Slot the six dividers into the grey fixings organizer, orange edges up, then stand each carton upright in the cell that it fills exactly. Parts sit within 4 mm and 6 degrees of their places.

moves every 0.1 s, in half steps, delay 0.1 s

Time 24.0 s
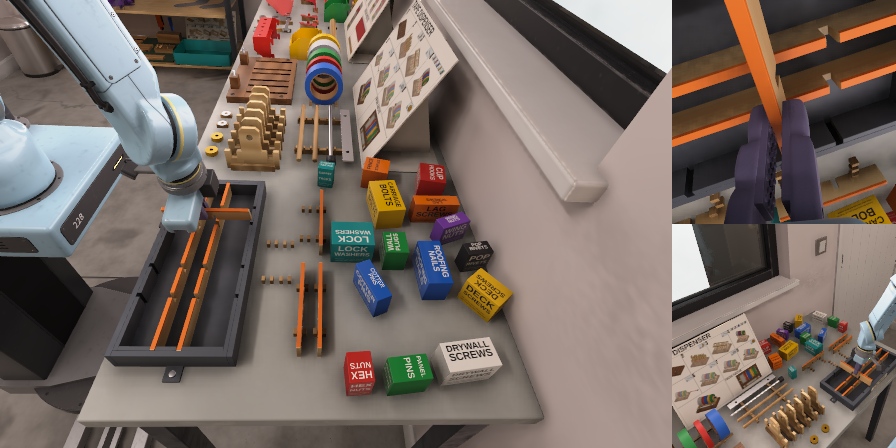C546 R445610363501597525498475597005e409487352

hold
hold
R502498499
R502502499
R502508500
R500512500
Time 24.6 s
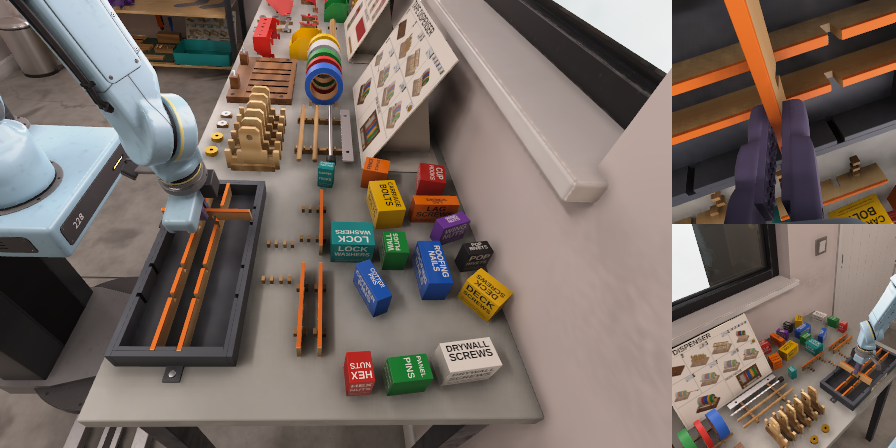C546 R445611362501597525498475597005e410487352

R500510500
R498508500500498502500
hold
R498502501500500502500
R496500501
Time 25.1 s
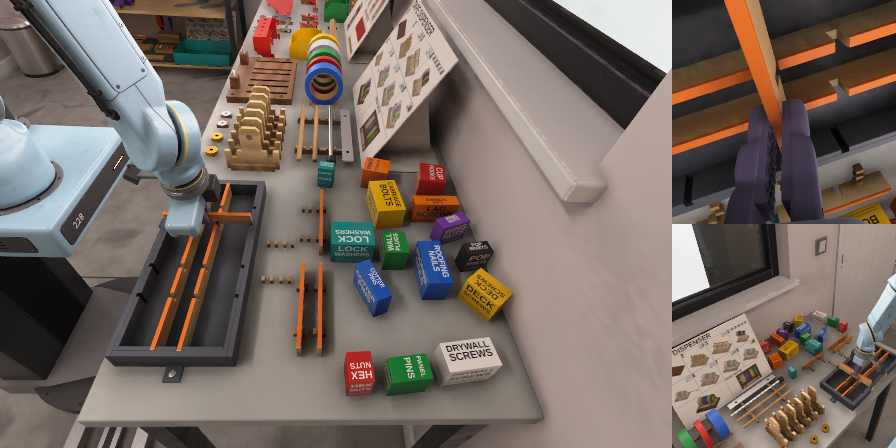C546 R445613362500597524497476597005e412489351

R498500500500500502500
R499502496498500501500
R500504498491500502500
R502504500485500501500
R502504500482500500500
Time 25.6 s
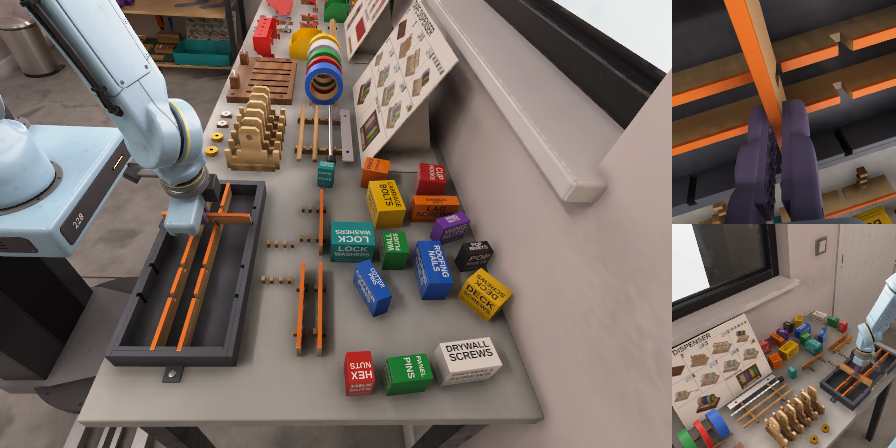C546 R444613362499598520498480598005e412488354

R501506502480500499500
R501508502480500499500
R501508504480500499500
R500508502484500500500
R500510502
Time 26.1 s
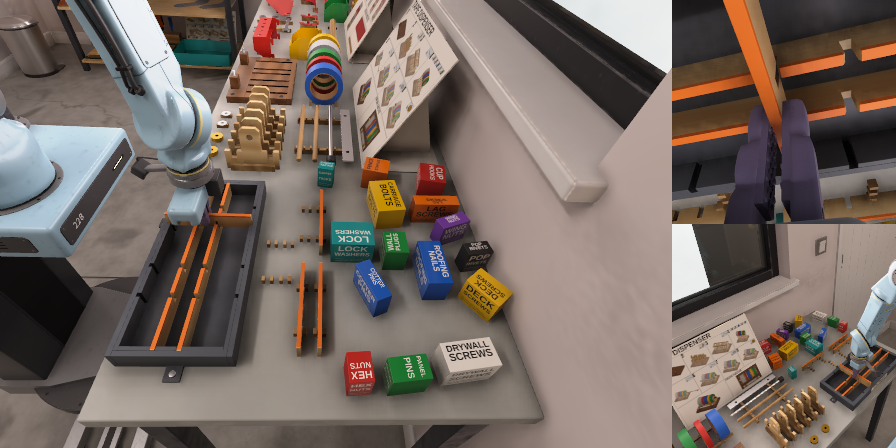C546 R445615363499600502498498600005e415488369

R500512500
R500512500
R500510500
R500510500
R498512500
